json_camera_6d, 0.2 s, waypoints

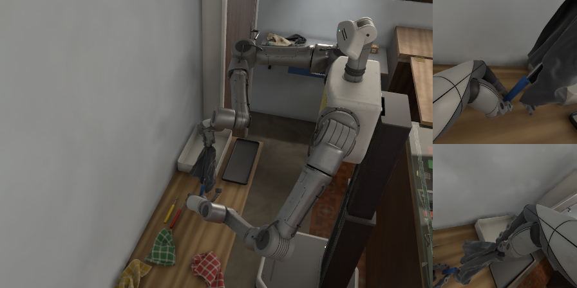R -36 -4 1632, -1 75 66, -40 -61 69, 0, tips 18 44 134, 26 54 136, 4 48 133, -11 50 131. L -72 243 1743, 20 5 98, 96 19 -20, 2, tips 16 -38 134, 17 -63 136, 7 -49 68, -11 -47 60. Base. Camera 1371, 1 -75 -66
{"right": {"position": [-0.036, -0.004, 1.632], "rotation": [-0.917, 0.256, -0.305, -0.398, -0.608, 0.687], "gripper": 0.000, "thumb": [0.018, 0.044, 0.134], "index": [0.026, 0.054, 0.136], "middle": [0.004, 0.048, 0.133], "ring": [-0.011, 0.050, 0.131]}, "left": {"position": [-0.072, 0.243, 1.743], "rotation": [0.199, -0.980, 0.007, 0.960, 0.193, -0.203], "gripper": 0.002, "thumb": [0.016, -0.038, 0.134], "index": [0.017, -0.063, 0.136], "middle": [0.007, -0.049, 0.068], "ring": [-0.011, -0.047, 0.060]}, "base": [0.000, 0.000, 0.000]}

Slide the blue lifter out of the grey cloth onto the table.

{"right": {"position": [-0.036, -0.004, 1.632], "rotation": [-0.917, 0.256, -0.305, -0.398, -0.608, 0.687], "gripper": 0.000, "thumb": [0.021, 0.076, 0.118], "index": [0.020, 0.034, 0.126], "middle": [0.005, 0.041, 0.129], "ring": [-0.011, 0.051, 0.132]}, "left": {"position": [-0.075, 0.249, 1.736], "rotation": [0.204, -0.978, 0.041, 0.960, 0.192, -0.204], "gripper": 0.000, "thumb": [0.018, -0.057, 0.127], "index": [0.021, -0.043, 0.129], "middle": [0.007, -0.049, 0.067], "ring": [-0.011, -0.047, 0.060]}, "base": [0.000, 0.000, 0.000]}
